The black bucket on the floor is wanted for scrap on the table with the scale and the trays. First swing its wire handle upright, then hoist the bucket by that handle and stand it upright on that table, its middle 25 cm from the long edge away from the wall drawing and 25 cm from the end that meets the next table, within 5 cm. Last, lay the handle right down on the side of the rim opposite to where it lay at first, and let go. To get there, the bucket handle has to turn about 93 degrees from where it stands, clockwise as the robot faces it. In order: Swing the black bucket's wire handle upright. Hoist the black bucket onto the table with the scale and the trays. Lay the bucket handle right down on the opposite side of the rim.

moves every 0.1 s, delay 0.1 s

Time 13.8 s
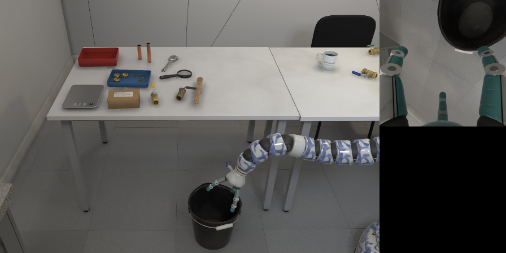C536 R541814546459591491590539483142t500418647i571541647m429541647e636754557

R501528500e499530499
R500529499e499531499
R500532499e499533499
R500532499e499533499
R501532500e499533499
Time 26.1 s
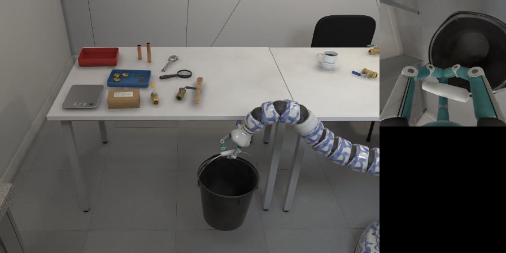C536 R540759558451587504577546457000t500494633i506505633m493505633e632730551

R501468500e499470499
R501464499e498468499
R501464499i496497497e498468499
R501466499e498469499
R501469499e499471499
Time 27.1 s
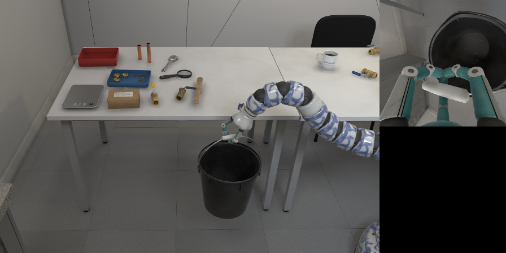C536 R540737558451587505578546457000t500494633i506505633m493505633e632708551

R501468500e499469500
R501468500e500469500
R501467499e499469499
R501469499e499471499
R501471499e499473500
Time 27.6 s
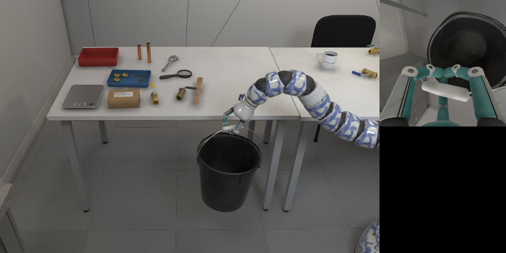C536 R540726558451587504577546457000t500494633i506505633m493505633e632697551

R501472499e500473500
R501470499e500471500
R501467499e499468499
R502466499e499468500
R502467499e499469500
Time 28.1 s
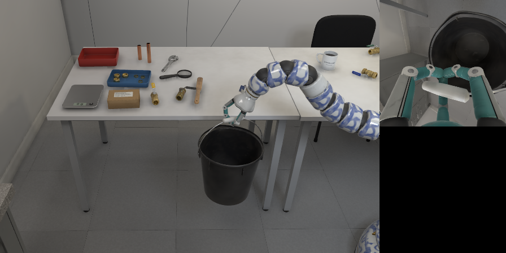C536 R540715558451587504577546457000t500494633i506505633m493505633e632686551

R502468499e499470500
R501469499e499471500
R501469499e499471499
R501471499e499473500
R501470499e499472499
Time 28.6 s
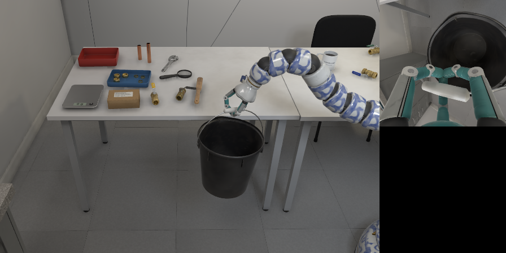C536 R540704558451587505577546457000t500494633i506505633m493505633e632675551

R501472499e499473500
R501470499e499471500
R501469499e500470500
R502467499e500469500
R502467499e499469499
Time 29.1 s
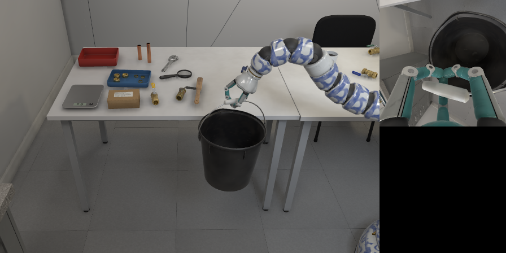C536 R540694558451587505577546457000t500494633i506505633m493505633e632665551

R502469499e499471499
R501471499e499473499
R501473499e499474500
R501471499e499472500
R501468500e499470500
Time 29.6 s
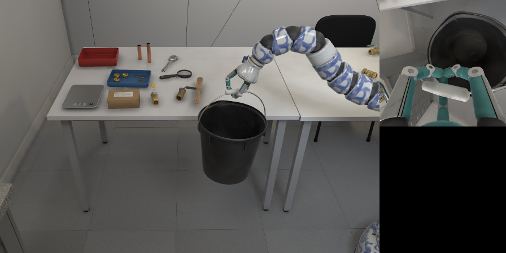C536 R540683558451587504578546457000t500494633i506505633m493505633e632654551

R501469499e499471500
R502470499e499471500
R502469499e500470500
R502469499e500470500
R501470499e500471500
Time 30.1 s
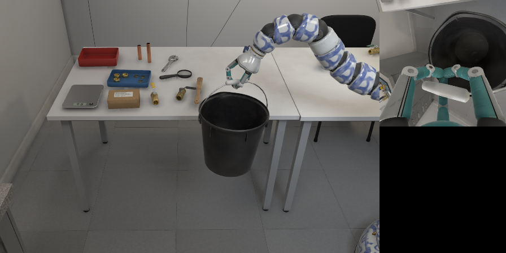C536 R540673558451587505578546457000t500494633i506505633m493505633e632644551

R501474499t500503498e500474500
R501478499e500478500
R502483499i496496497e500483500
R502487499t500502499
hold
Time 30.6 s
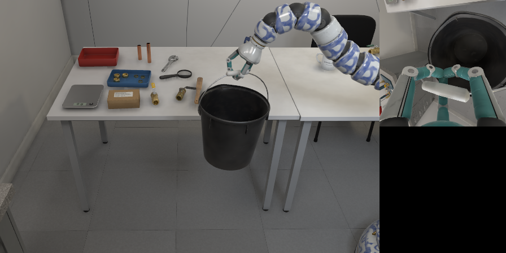C536 R540664558451587504577546457000t500494632i506505633m493505633e632634551

Ri496497497
hold
hold
hold
hold
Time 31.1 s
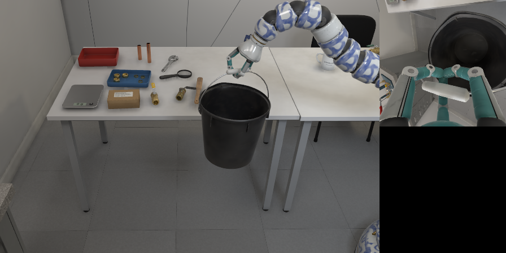C536 R540662558451587504578546457000t500494633i506505633m493505633e632633551

R501495499e499496500
R501489499e499490500
R501480499e499482500
R502471499e498474499
R502465499e498469498
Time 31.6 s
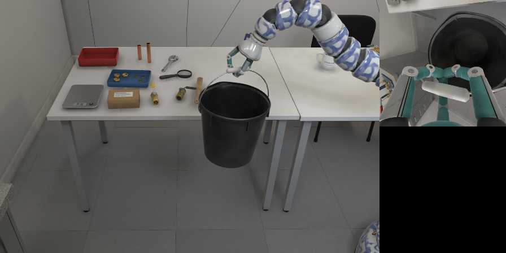C536 R540660558451587504578546457000t500494633i506505633m493505633e632631551

R502465499e498469498
R501470498e498472499
R501470498e498471499
R501470499e499470500
R502467499e499468500
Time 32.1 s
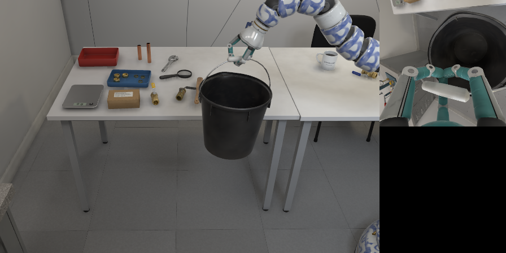C536 R540649558451587505578546457000t500494633i506505633m493505633e632620551

R502467499e499468500
R502470499e500471500
R501478499e500478500
hold
hold
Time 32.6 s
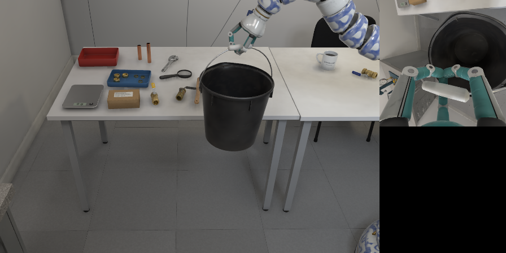C536 R540638558451587504577546457000t500494633i506505633m493505633e632608551

hold
Ri497497497
Rt500502498
hold
hold
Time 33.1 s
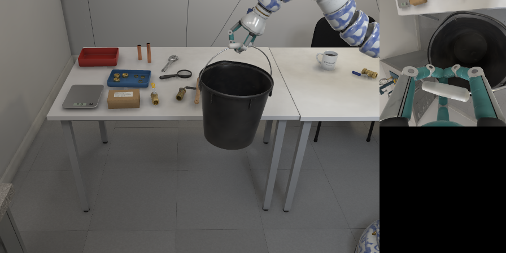C536 R540637558451587504577546457000t500494633i506505633m493505633e632608551

hold
hold
hold
hold
hold
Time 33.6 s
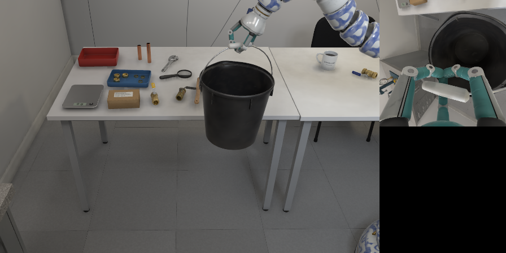C536 R540637558451587504577546457000t500494632i506505633m493505633e632608551

hold
hold
hold
hold
R503498501
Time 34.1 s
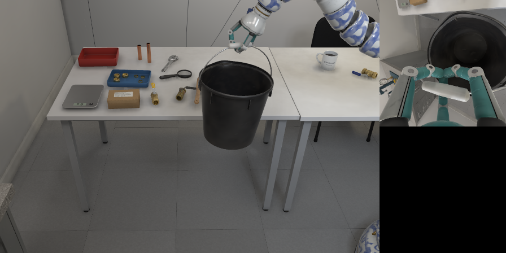C536 R540637558451587504577546457000t500494632i506505633m493505633e632608551

R504498504500502501500i497498497
R507499510499504502500e504507514
R509499516499506503500e506513524
R512501525498508503500e509515533
R514503531497509503500e510517541
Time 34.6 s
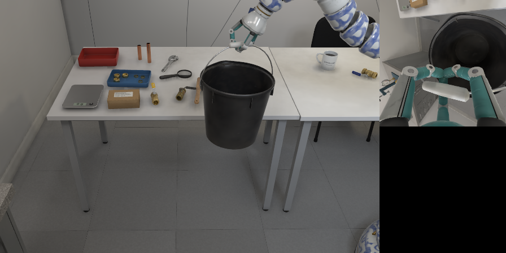C536 R541637560450586506575547454000t500494632i506506633m493506633e634610554

R516502537496511504500e513516547
R518501542495513504500e514517553
R519504545494514504500e514517555
R519503546494514504500i496497497e515514552
R519503549494514504500
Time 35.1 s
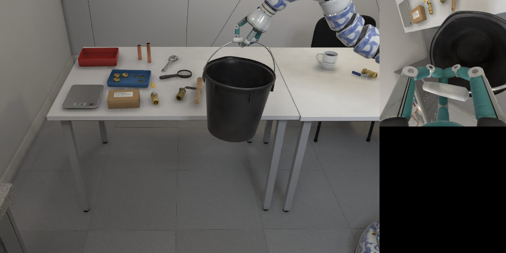C536 R547639575446584510565549442000t500494632i506506633m493506633e639616572

R521502556493516504500
R522502564492518504500
R523501572491520504500
R523500576491521504500
R522500576491520504500
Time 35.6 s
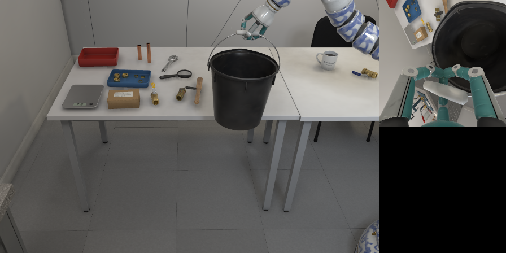C536 R554640597444582514548546425000t500494632i506505633m493506633e648619591

R521500576492520503500
R519499574492518502500
R517499571493517502500e508501535
R515498570493516501500e502503536
R515498570494515501500e498504537
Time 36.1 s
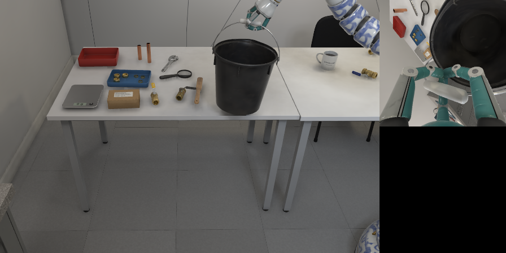C536 R561641626446582519525538411000t500494632i506505633m493505633e655619607

R513498569494514500500e494500532
R512498568495514500500t500510493i486491488m512492489
R511501564496513500500t500516486i478486477m520487479
R510505559496512500500t500519483i475485472m523485474
R510508553497510499500
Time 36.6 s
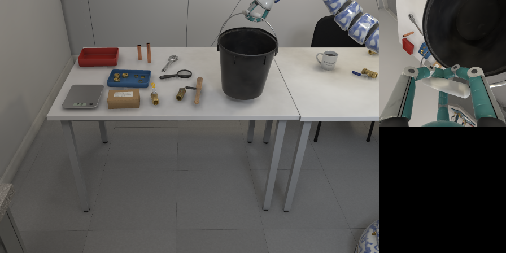C536 R565642652449583523508531405000t500495632i505505633m494505632e654618618

R508509546497508499500i476485473
R507511538498507499500
R505513531499505499500t500519484i476484473
R504514522500504499500
R503515515
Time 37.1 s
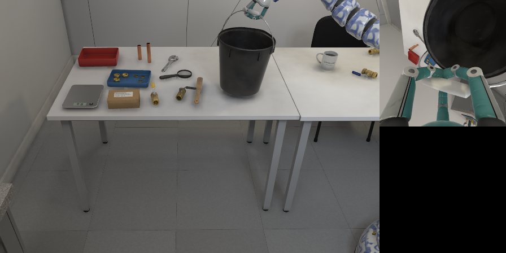C536 R568646671453585524498526404000t500495632i504504632m494504632e652616622

R502514508500502500500
R502514503
R502512500
R501511499
R501510499
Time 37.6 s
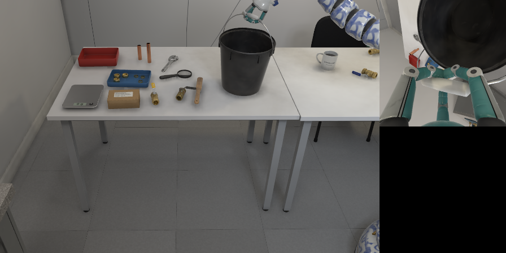C536 R568653675454585525495526404000t500496632i504505632m494504632e652619623

R501508499t500516487i480486479m519488480
R501506499t500512491i484489485m515491486
R501505499t500511492i485489487m513492488
R503504500t500513490i483488484m516490485
R505504502t500515488i481487480m518489482
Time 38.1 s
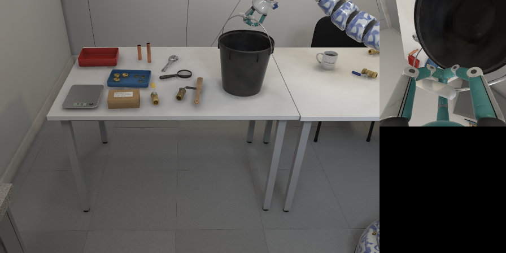C536 R568656675454585525495526404000t500495632i504505633m494504632e652622623

R509503506t500516486i479486477m520488479
R514502511t500518484i477485474m522487476
R518502515t500517485i478486475m520487477e514507517
R520503517t500513489i482488482m516489483e517511523
R520504518t500509492i487491487m511492488e517513525
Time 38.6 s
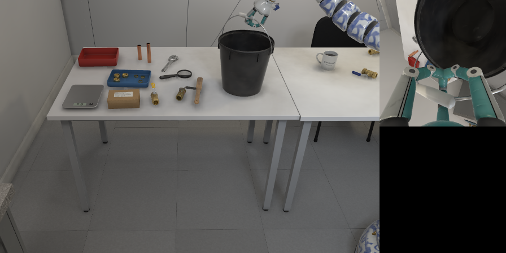C536 R571658678454585525495526404000t500496632i504505632m494504632e655623626

R519504516t500505496i492495493m506495494
R515504512t500500499i497498498m500498498
R511503508t500499499i498499498m499499498
R507501505i498499498
Rt500501499
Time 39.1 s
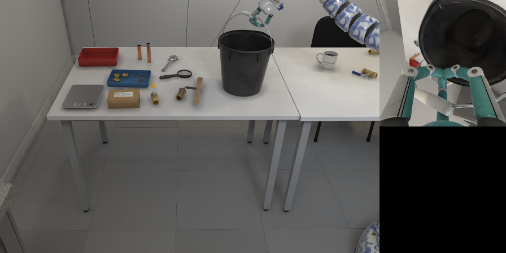C536 R577660684454585525495526404000t500493632i505505633m492504632e661627633

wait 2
R502498499
Rm502499499
Rt500501500i499499499
R503499501500499499500t500493501i505503500m496502501
R505500505500497499500t500481503i517509501m486508502
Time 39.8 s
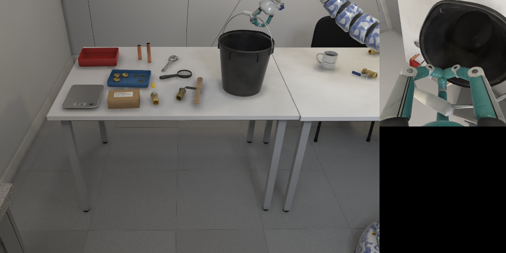C536 R578660684454585525495526404000t500493632i505505633m491504631e662627634

R510501510500495497500t500475500i522512500m481511501
R514503516500492496500
R518505520499490495500t500490499
R520508523499488494500t500497500i504502500
R520512523499487493500
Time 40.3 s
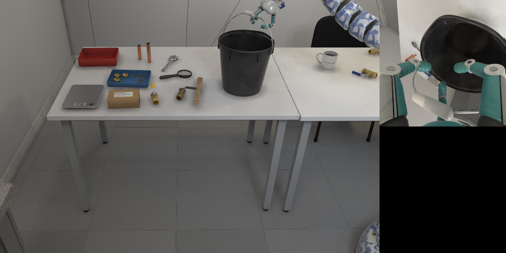C536 R582662690456587521505526403048t500467633i527517633m473515633e662626637

R519516523499487493500t500501500i501499500
R518521521500487493500i500499500
R517525519500487493500
R515526517500489494500t500501500m501500500
R515525517500491495500t500501500i500499500
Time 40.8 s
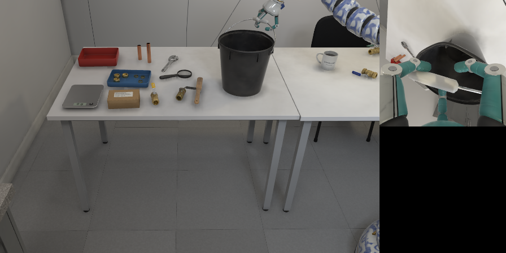C536 R589670698461591513523523406049t500467633i528517633m472515633e662624644

R513523515500494497500t500501500
R513523513
R511524510
R509525507
R506525504
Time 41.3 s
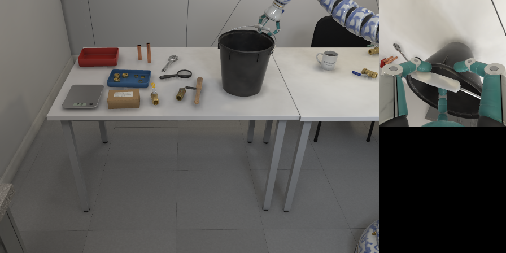C536 R594679703464593510530522407048t500468633i528516633m473515633e663627648

R503525501
R501523500
R500522498
R500520498t500500499
R501518497
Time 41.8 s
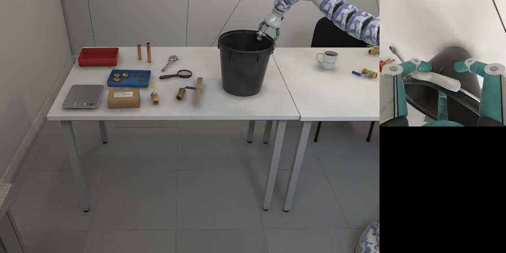C536 R594689705464593510530522407047t500468633i528516633m473515633e664633649

R501514498
R501510498
R501506499t500500501
R501503499
hold
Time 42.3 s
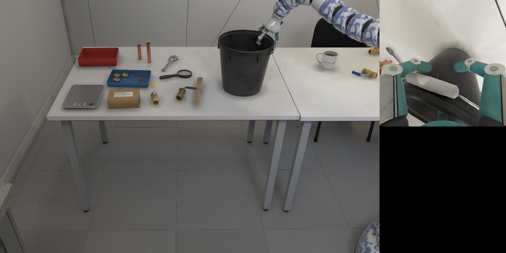C536 R594694704464593510530522407048t500468632i528516633m473515633e665636648

hold
hold
Ri501501502m498501502
Rt500496507i508505513m491505513
R502499500t500477513i519512513m480512513
R503498502t500471512i529517510m471517510
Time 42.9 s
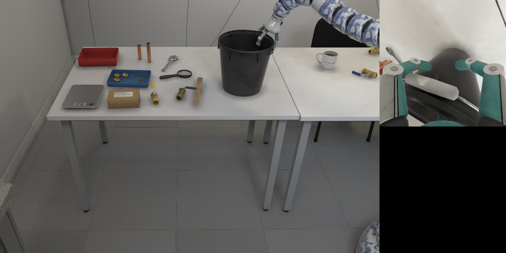C536 R594695704464593510530522407058t500465637i533519641m467519641e665637648

R504495503t500464507i527516504m473516504
R504487503t500474501i522513500m478513500
R505478501t500483499i512507499
R505467500t500493499
R505457498m498501500
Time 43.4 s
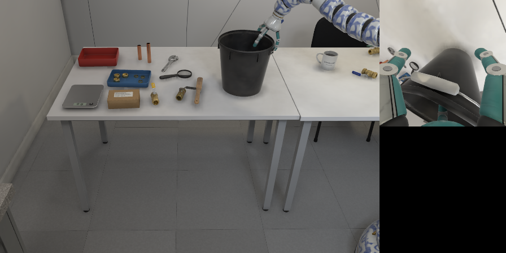C536 R595690705464593510530522407139t500422646i567539647m433539647e665634649

R506447498e499471506
R507438498e499465506
R507432499e497460507
R508430498
R506437498
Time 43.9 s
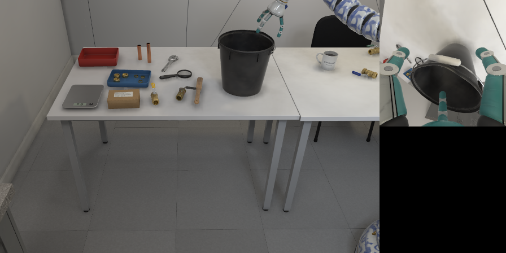C536 R597671705464593510530522407141t500422647i567539647m432539647e666625650

R505448498
R504467498
hold
hold
hold
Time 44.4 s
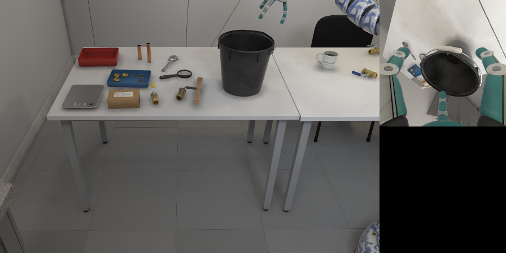C536 R598655705464593510530522407141t500422647i567539647m432539647e665613651

hold
hold
hold
hold
R501499498
